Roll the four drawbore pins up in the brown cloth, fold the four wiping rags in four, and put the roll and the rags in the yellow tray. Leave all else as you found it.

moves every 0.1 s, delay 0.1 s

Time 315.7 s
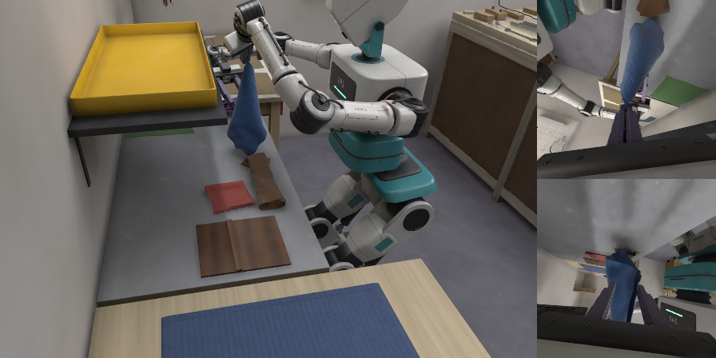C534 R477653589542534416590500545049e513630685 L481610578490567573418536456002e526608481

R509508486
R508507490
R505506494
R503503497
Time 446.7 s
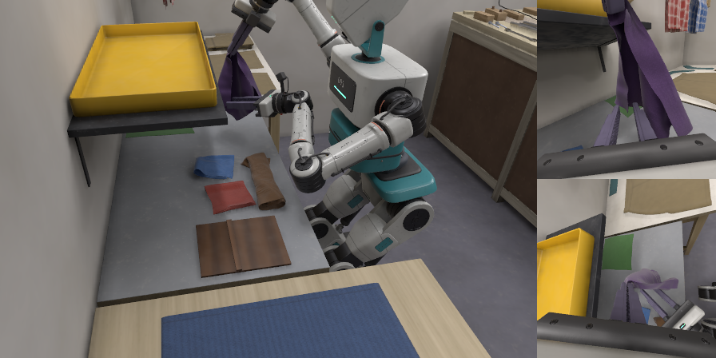C534 R470608591449584521586550510002e520568648 L468652590412521542543500590030e528657488

hold
hold
hold
hold
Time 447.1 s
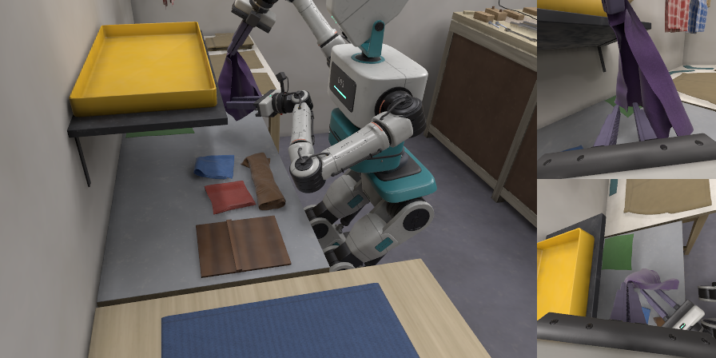C534 R470608591449584521586550510002e520568648 L468652590412521542543500590030e528657488

hold
hold
hold
hold
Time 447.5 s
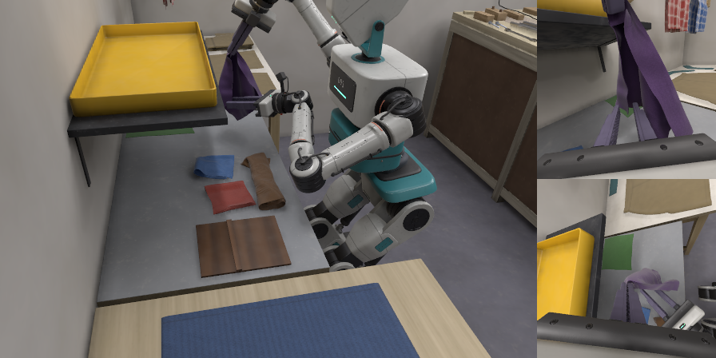C534 R470608591449584521586550510002e520568648 L468652590412521542543500590030e528657488

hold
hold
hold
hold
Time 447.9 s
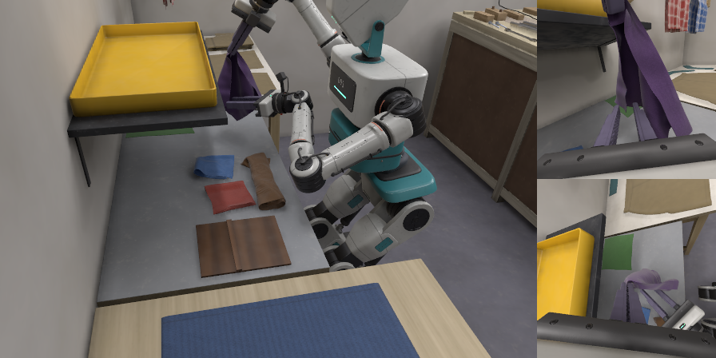C534 R470608591449584521586550510002e520568648 L468652590412521542543500590030e528657488

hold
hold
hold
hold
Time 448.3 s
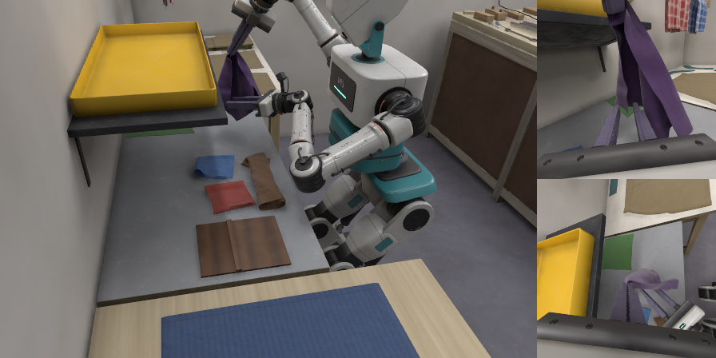C534 R470608591449584521586550510002e520568648 L468652590412521542543500590030e528657488

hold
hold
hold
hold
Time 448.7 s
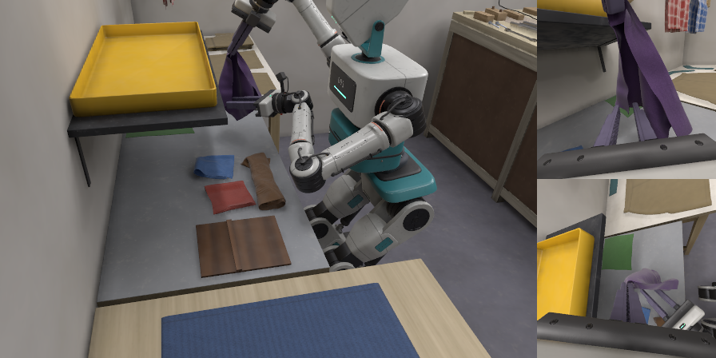C534 R470608591449584521586550510002e520568648 L468652590412521542543500590030e528657488

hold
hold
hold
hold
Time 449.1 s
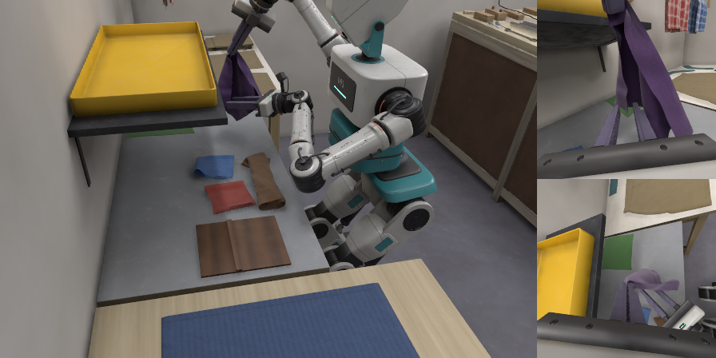C534 R470608591449584521586550510002e520568648 L468652590412521542543500590030e528657488

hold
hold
L497501500
L494502500
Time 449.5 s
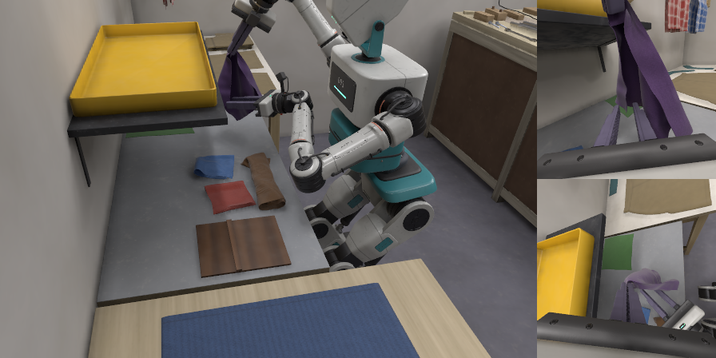C534 R470608591449584521586550510002e520568648 L468652590412521542543500590030e528657488

L493502500
L493502500500500500497
L493502501
L492502502
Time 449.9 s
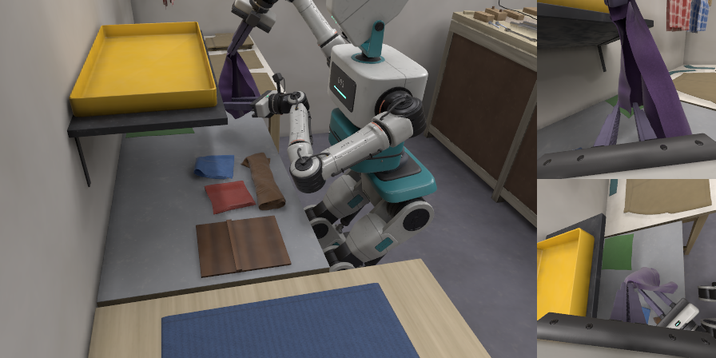C534 R470608591449584521586550510002e520568648 L464653590412521542543500590030e528657488

L492502503
L493501504
L494501503
L496501502
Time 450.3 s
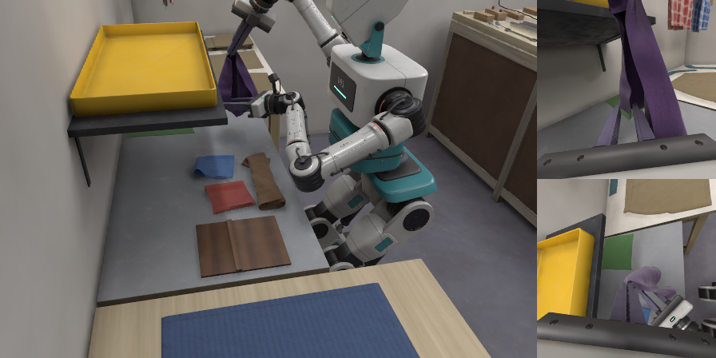C534 R470608591449584521586550510002e520568648 L461653591412521543543500590027e528657490

hold
hold
L500500500500500500493
hold
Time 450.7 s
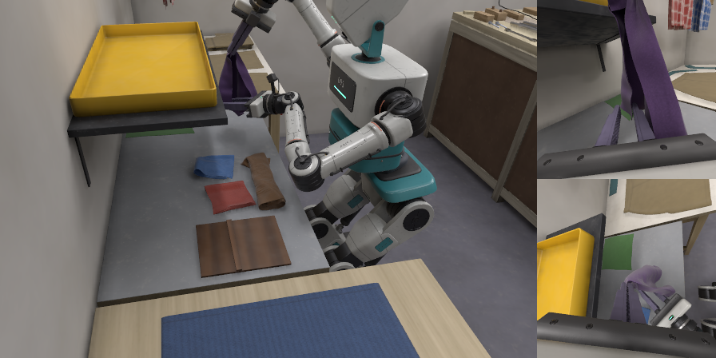C534 R470608591449584521586550510002e520568648 L460653592412521542543500590027e527657490

hold
hold
hold
hold
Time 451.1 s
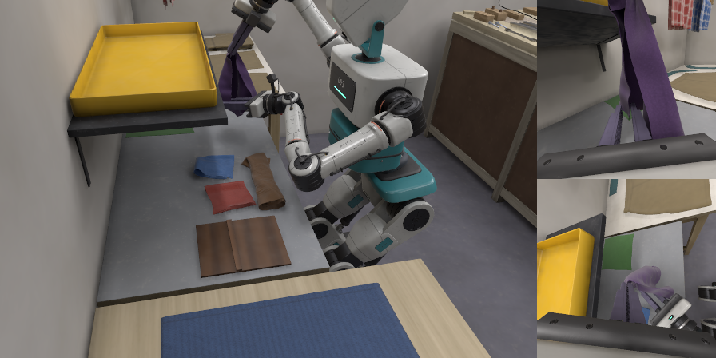C534 R470608591449584521586550510002e520568648 L460653592412521542543500590020e527657490

L500500500500500500490
L500500500500500500494
hold
hold
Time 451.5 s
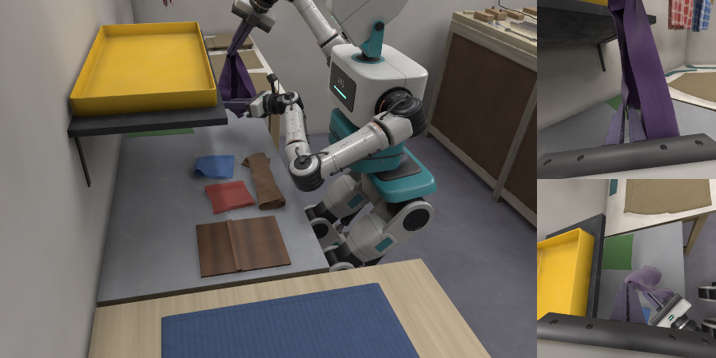C534 R470608591449584521586550510002e520568648 L460653592412521542543500590009e527657490

hold
hold
L500500500500500500493
L500500500500500500493
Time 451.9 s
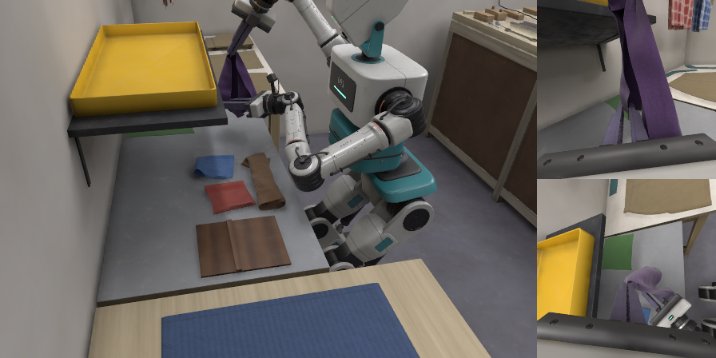C534 R470608591449584521586550510002e520568648 L460653592412521542543500590014e527657490

L499500500500500500493
hold
L500500500500500500505
hold
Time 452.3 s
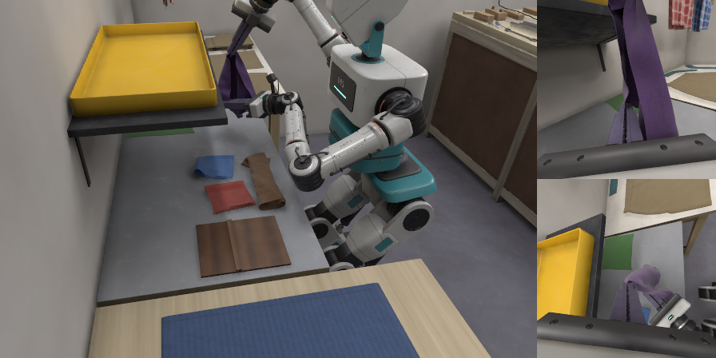C534 R470608591449584521586550510002e520568648 L460654592412521542543500590003e527657490

L500500500500500500495
L500500500
hold
hold
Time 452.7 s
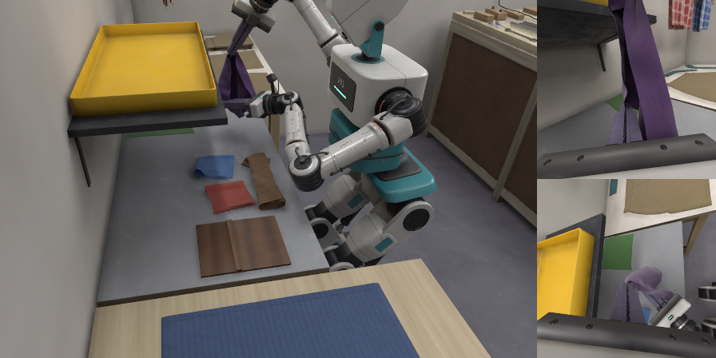C534 R470608591449584521586550510002e520568648 L460653592412521542543500590002e527657490

hold
hold
hold
hold
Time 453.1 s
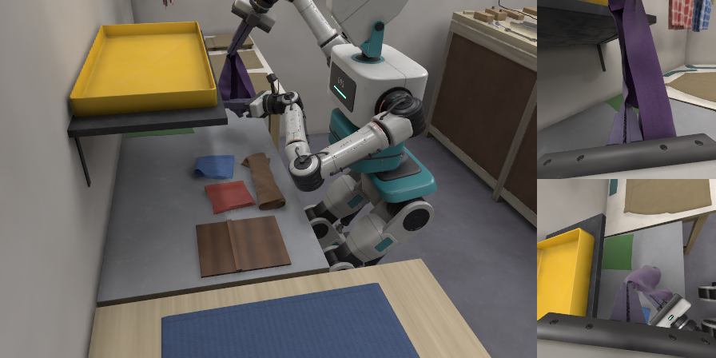C534 R470608591449584521586550510002e520568648 L460653592412521542543500590002e527657490

hold
hold
hold
hold
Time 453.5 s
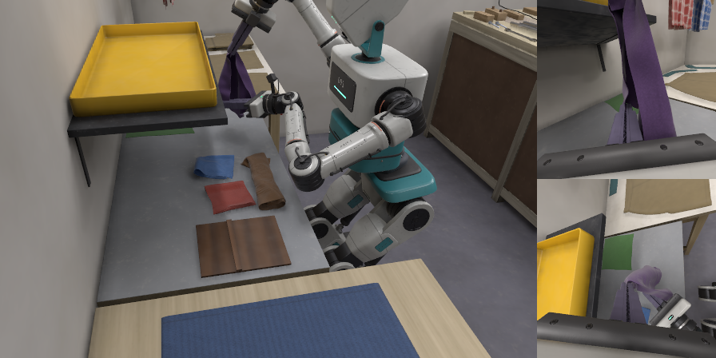C534 R470608591449584521586550510002e520568648 L460653592412521542543500590002e527657490

hold
R501500503501497500500 L503499498498501499500
R501500506501494499500 L505499496495502498500
R502500510502491499500 L507498494492503497500
R503500512503488498500 L509498493491504496500e495478489
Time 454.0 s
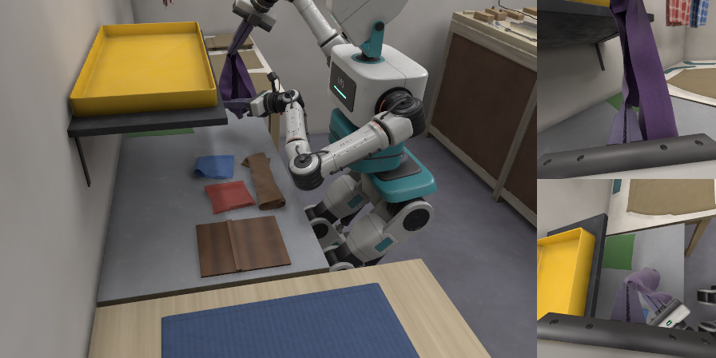C534 R470608592449584518586549516002e520568651 L462653590413524543545503589002e527655489

R503500512503487498500 L510497492490505496500
R503500512504487498500 L509498492489504495500
R503500511504487498500 L509497493490504495500
R503501511504487497500 L509496493490504496500
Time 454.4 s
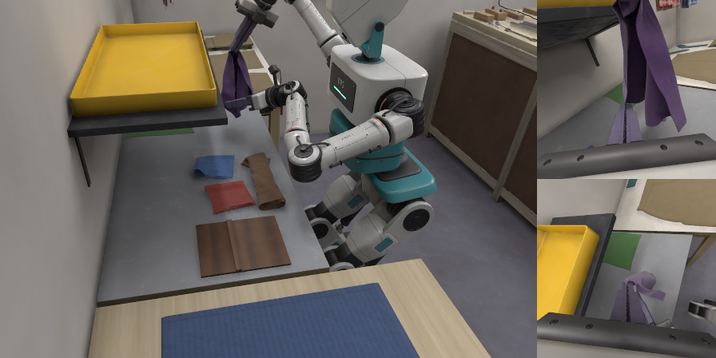C534 R471608598448584513582546535002e521572659 L466652587418537544551513585002e525646485

R503501511504487497500 L509496493490504496500
R503501511503487498500e505507518 L510496493490504495500
R503502510503487498500 L510495493489504495500
R503503510503486498500 L509493494489504496500
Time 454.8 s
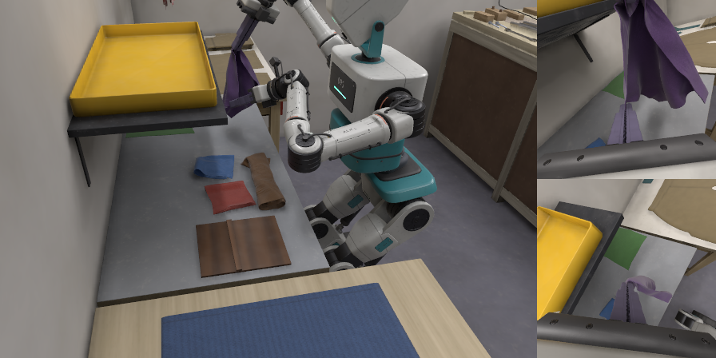C534 R473608603448585506574541553002e522575667 L470650584423548542558522579002e524637482

R503504510504486498500 L509494494490504496500
R503504510504487498500 L509493494490504496500
R504504509504487498500 L509492493490504496500
R504505509503487498500 L509492494490504495500
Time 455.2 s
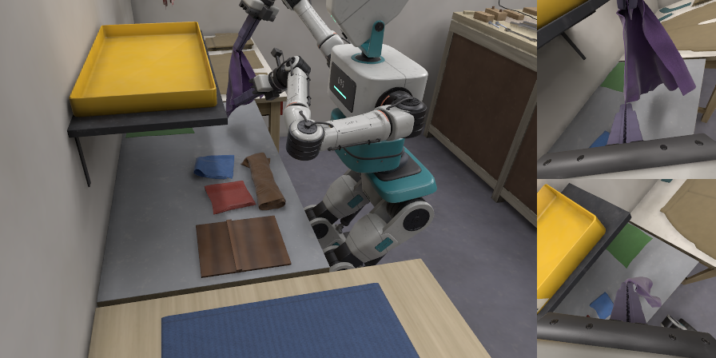C534 R474610606450587501564536568002e523580673 L474648581428558539563530572002e523628482

R503505508503487498500 L509493495490504495500
R503505508504487498500 L509492496490504496500
R504505507504487498500 L509492495490504496500
R504506507503487498500 L510491495490504496500
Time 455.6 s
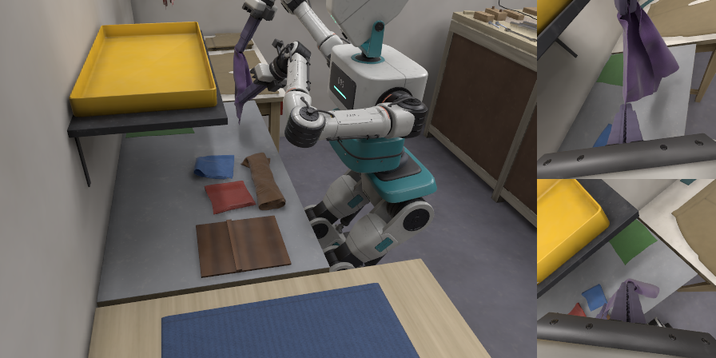C534 R475612610453588496550531581002e523585679 L478644579435568534569535563002e523619484

R504506507503487498500 L509490496490504496500e501478506
R504506507504487498500 L509490496490505496500
R504506507504487498500e504507509 L509490496489504496500
R504507506503487498500e505507509 L509490497490504496500
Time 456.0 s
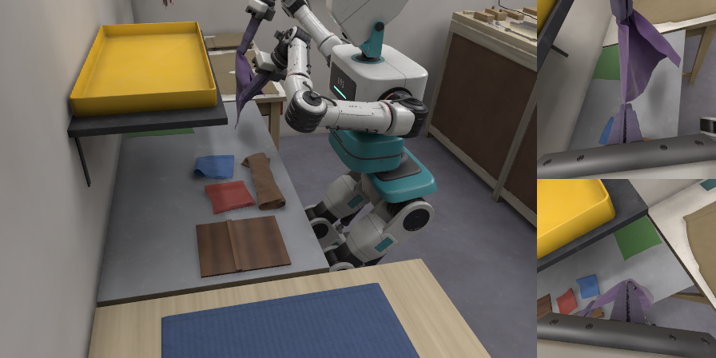C534 R477615613457590491531524592002e524589683 L482639577442577526576540551002e523611487

R504507505503487498500 L508490498490504496500
R504507504504487498500 L508489498490504495500
R504507504504487498500 L508489499490504495500
R505508504503486498500 L508489500490504496500
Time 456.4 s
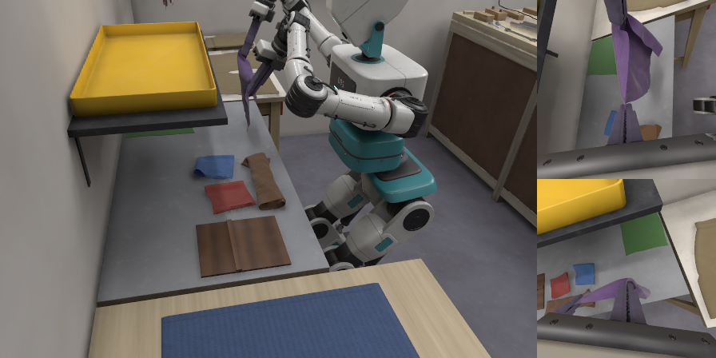C534 R479618615462592487512518598002e525592686 L486635576449585517582541540002e523603493

R505508504503486498500 L508489499490504497500e505478515
R505508504503487498500 L509488499489504496500e509473514
R505508503504487498500 L509488499490504496500e511472514
R505508503504488498500 L508488500491504496500e512474513
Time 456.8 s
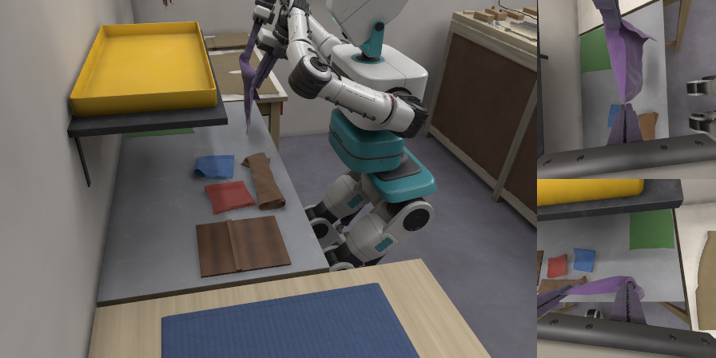C534 R481622617468593484492514599002e526596688 L490630576455589506587542528002e526594500

R504506501503490499500 L506490500493503497500e510479511
R503505501501493499500 L504493500495502498500e507486508
R501503500500496499500 L502496499497501499500
hold
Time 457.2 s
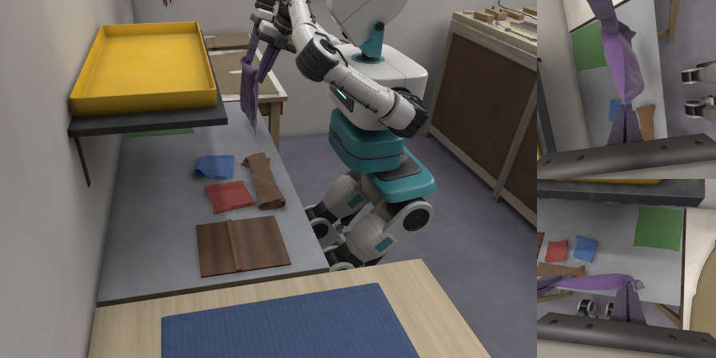C534 R483624618472595484479511597002e526598689 L492626575459591499589540520002e530585504

hold
hold
hold
hold
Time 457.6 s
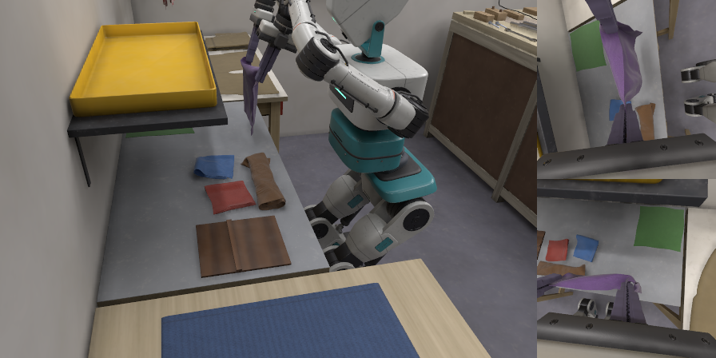C534 R483624618472595483479511597002e526598689 L492626575459591498589540520002e530584505

hold
hold
hold
hold
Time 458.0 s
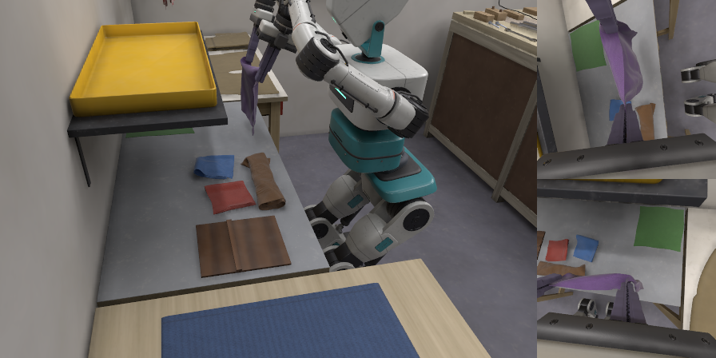C534 R483624618472595483479511597002e526598689 L492626575459591498589540520002e530584505

hold
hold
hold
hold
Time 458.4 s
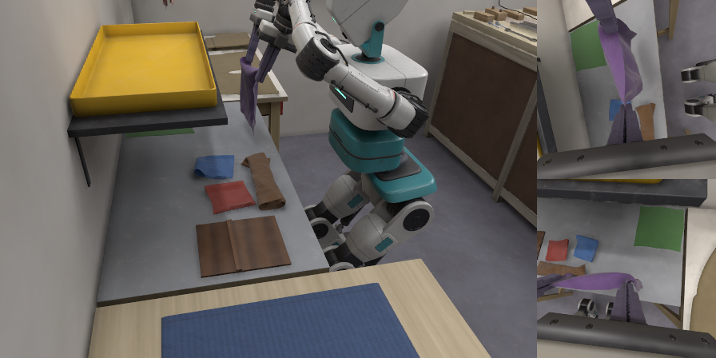C534 R483624618472595483479511597002e526598689 L492626575459591498589540520002e530584505

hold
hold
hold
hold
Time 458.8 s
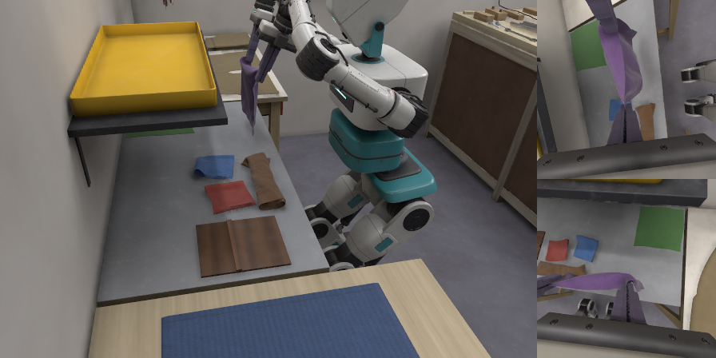C534 R483624618472595483479511597002e526598689 L492626575459591498589540520002e530584505

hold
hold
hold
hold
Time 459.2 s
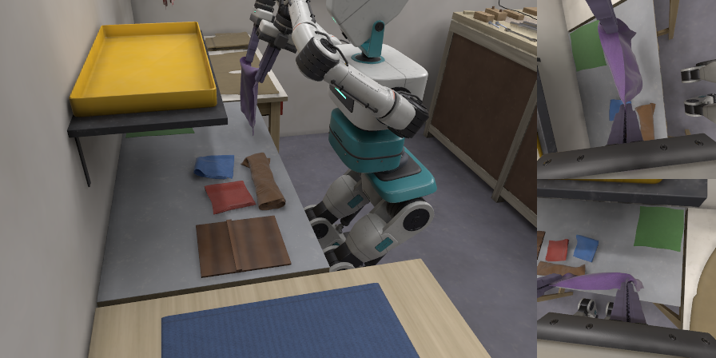C534 R483624618472595483479511597002e526598689 L492626575459591498589540520002e530584505

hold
R503506502 L500504500
R505512503 L501509500
R504518504 L501514500
R502522503 L501516500
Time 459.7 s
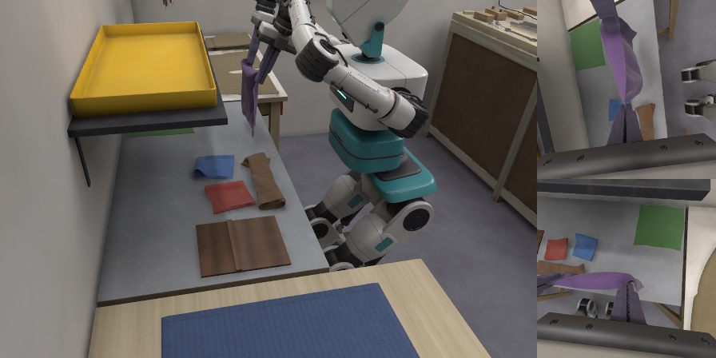C534 R484626618472595483479511597002e527600691 L492627575459591498589540520002e530585504

R499523502 L498517499
R496521500 L494516498
R489520497 L487516497
R483519496 L481515495
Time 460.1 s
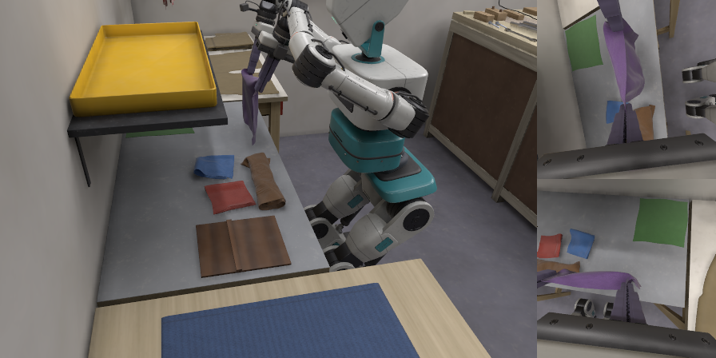C534 R483636619472595483479511597002e528605693 L492635575459591498589540520002e528589503

R481517495e496499497 L479516494
R482515495e495499496 L480515495
R482514495 L481514495
R481515495 L481514495
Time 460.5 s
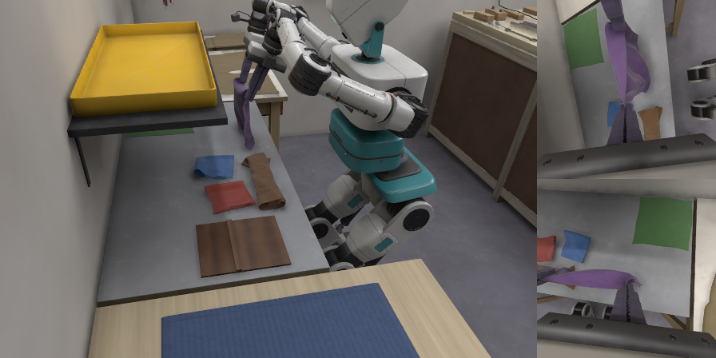C534 R476644617473595483479511597002e525605692 L483642573460591498589540520002e525593502

R480514495 L481515495
R481514494 L481514495e498507497
R481515495500500501500 L482515495500501501500e498506497
R481515495 L482515495
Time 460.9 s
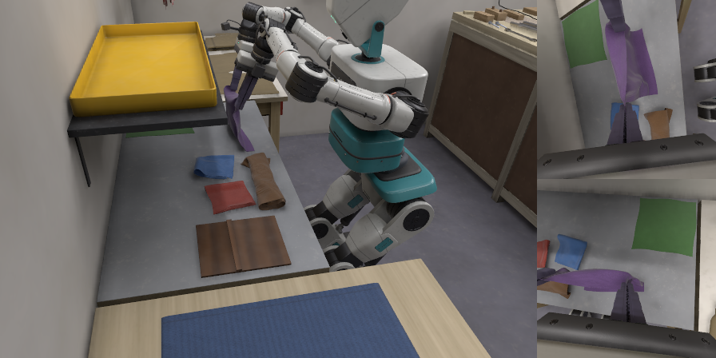C534 R468650615473595483479511597002e521606689 L476647571460591498589540520002e524597501

R481516495500500502500 L482516495500500502500
R482516496 L481516495500500502500
R482515495 L481515495499500502500
R481514495500500501500 L481515495499500502500
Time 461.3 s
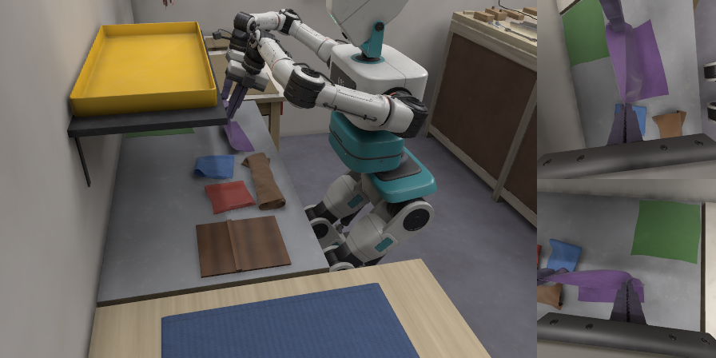C534 R459657613471594484479510597002e518608687 L466655568458591498589542519002e522602500

R480514495499500502500 L481513495500500504500
R480512495499500503500 L480512495499500506500
R484509496500501503500e496499496 L484509496499500505500
R489505497500501503500 L489505497499500503500
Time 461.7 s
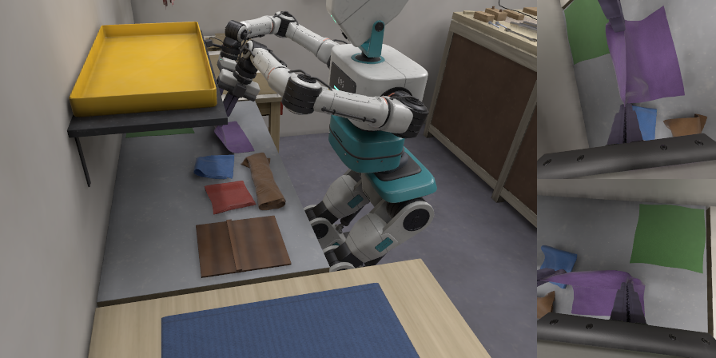C534 R452663611470594483479511597002e514609683 L459660566454589497587546519002e521606500

R494501499 L494502498500500502500
R498501500
hold
hold
